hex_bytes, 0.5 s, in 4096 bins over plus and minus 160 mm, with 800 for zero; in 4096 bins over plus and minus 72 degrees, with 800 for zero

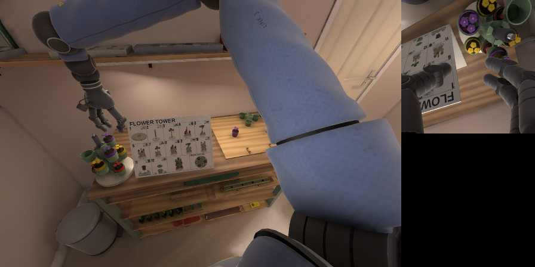R -391 370 496, -1 100 2, -96 -2 27, 53, tips 0 -38 176, 15 37 178, -15 37 178. Base. Head -25 39. Camera 647, 0 63 77, 100 0 0

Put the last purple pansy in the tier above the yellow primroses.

76A26B7977FA7F781BA71800800800800800800800800800800800800800800
